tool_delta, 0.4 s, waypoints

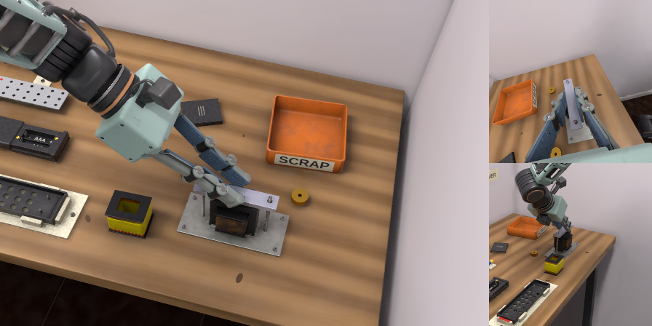R 17 630 450, 73 66 -19, -25 -1 -97, 21. Camera 727, 4 79 61, 100 -6 0

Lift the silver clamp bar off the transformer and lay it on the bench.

R523489480500500500489
